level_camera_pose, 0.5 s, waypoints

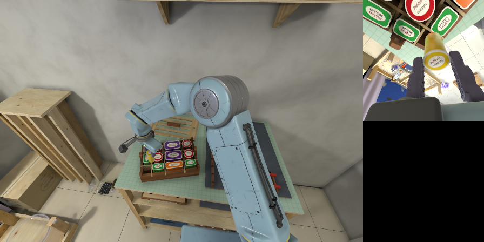R -152 559 418, -1 100 0, 80 0 -61, 34. Camera 740, 0 68 73, 100 0 0
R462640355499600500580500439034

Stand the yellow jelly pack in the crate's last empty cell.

R455647350499600499580500440031
